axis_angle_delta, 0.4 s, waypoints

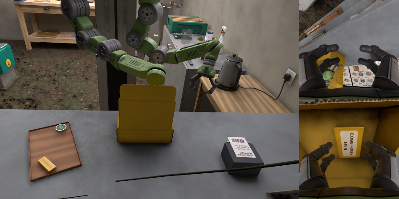R 522 207 45, 14 0 -99, 2 100 1, 81, tips 19 -49 147, 18 48 147, -18 48 147, -18 -49 147. L 341 470 127, 43 -25 -87, 50 86 0, 46, tips 18 31 130, 18 -31 131, -18 -31 131, -18 31 131. Base. Camera 1275 99 674, -84 9 -54, 7 100 6

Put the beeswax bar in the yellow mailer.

right position: -2.2 -2.0 6.5; rotation: -0.66 0.69 -0.30 0.2; gripper: 8.1; thumb: 0.0 0.0 0.0; index: 0.0 0.0 0.0; middle: 0.0 0.0 0.0; ring: 0.0 0.0 0.0
left position: -0.1 0.0 0.0; rotation: 0.54 0.78 0.30 0.3; gripper: 4.5; thumb: 0.0 0.0 0.0; index: 0.0 -0.1 0.0; middle: 0.0 -0.1 0.0; ring: 0.0 0.1 0.0
base: 0.0 0.0 0.0
